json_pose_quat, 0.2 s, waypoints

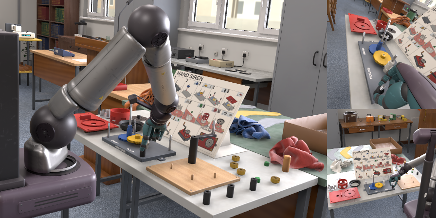R 448 139 38, -20 17 -97, 63 77 0, 9, tips 16 30 125, 16 64 125, 7 45 65, -10 43 57, -22 41 52. Base. Camera -333 -917 489, 61 75 -23, 78 -62 8
{"arm": {"position": [0.448, 0.139, 0.038], "rotation": [0.124, -0.334, -0.933, -0.044], "gripper": 0.009, "thumb": [0.016, 0.030, 0.125], "index": [0.016, 0.064, 0.125], "middle": [0.007, 0.045, 0.065], "ring": [-0.010, 0.043, 0.057], "little": [-0.022, 0.041, 0.052]}, "base": [0.000, 0.000, 0.000]}

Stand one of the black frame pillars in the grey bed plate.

{"arm": {"position": [0.451, 0.131, 0.063], "rotation": [0.124, -0.334, -0.933, -0.045], "gripper": 0.027, "thumb": [0.016, 0.017, 0.125], "index": [0.016, 0.076, 0.126], "middle": [0.007, 0.043, 0.069], "ring": [-0.010, 0.041, 0.060], "little": [-0.022, 0.041, 0.054]}}
